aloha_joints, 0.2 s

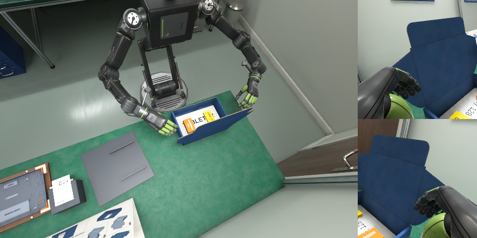R joints 46 43 -26 84 91 -48 -11, 622 -211 973, 26 60 -75, 81 30 51, 50, tips 15 15 124, 21 79 125, 4 79 125, -12 80 122, -27 82 109. L joints 51 46 -38 84 97 -40 -10, 625 193 975, 25 -62 -75, -81 30 -51, 50, tips 15 -14 125, 21 -79 126, 4 -79 125, -12 -80 122, -28 -81 109. Torso joints 360. Base. Camera 874 -361 1740, -32 24 -92, 38 92 10
[0.897, 0.810, -0.666, 1.462, 1.691, -0.705, -0.170, 0.52, 0.015, -0.014, 0.125, 0.021, -0.079, 0.126, 0.004, -0.079, 0.125, -0.012, -0.080, 0.122, -0.028, -0.081, 0.109, 0.796, 0.752, -0.458, 1.463, 1.589, -0.834, -0.192, 0.52, 0.015, 0.015, 0.124, 0.021, 0.079, 0.125, 0.004, 0.079, 0.125, -0.012, 0.080, 0.122, -0.027, 0.082, 0.109, 0.360, 0.000, 0.000, 0.000]

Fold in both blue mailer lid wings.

[0.868, 0.843, -0.650, 1.483, 1.681, -0.650, -0.023, 0.51, 0.015, -0.014, 0.125, 0.021, -0.079, 0.126, 0.004, -0.078, 0.125, -0.012, -0.080, 0.122, -0.028, -0.082, 0.109, 0.761, 0.772, -0.428, 1.477, 1.586, -0.789, -0.061, 0.52, 0.015, 0.014, 0.124, 0.021, 0.080, 0.125, 0.004, 0.079, 0.125, -0.012, 0.080, 0.122, -0.027, 0.082, 0.109, 0.360, 0.000, 0.000, 0.000]
